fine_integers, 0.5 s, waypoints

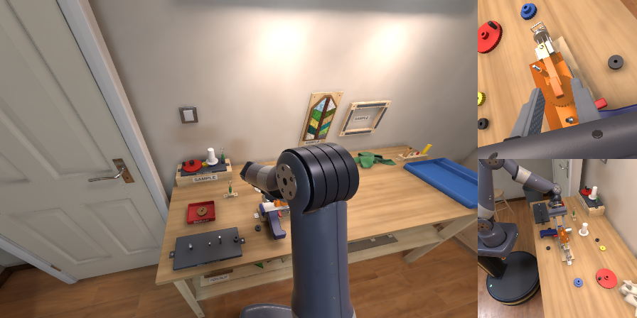R 522 38 954, 23 -66 -72, -97 -17 -16, 35. Base. Camera 28 166 1501, 80 12 -59, 14 -99 0
52159,3761,95415,19465,-17560,9344,3464,0,0,0

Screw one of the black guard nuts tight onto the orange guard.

45404,10458,94819,15288,-25822,6174,3464,-2,0,-1
